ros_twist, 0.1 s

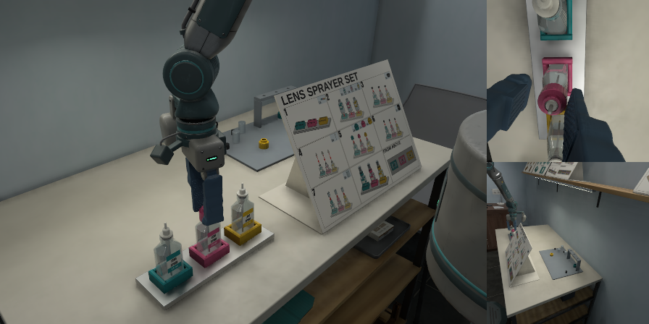R 475 336 117, 0 -1 -100, 94 -33 0, 39. Base. Camera 3 714 532, 61 -63 -48, -72 -70 -1

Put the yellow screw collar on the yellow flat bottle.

twist: {linear: {x: 0.019, y: -0.023, z: 0.149}, angular: {x: 0.04, y: -0.01, z: 0.13}}
gripper: {position: 0.039}
cmd_vel: {linear: {x: 0.000, y: 0.000}, angular: {z: 0.00}}
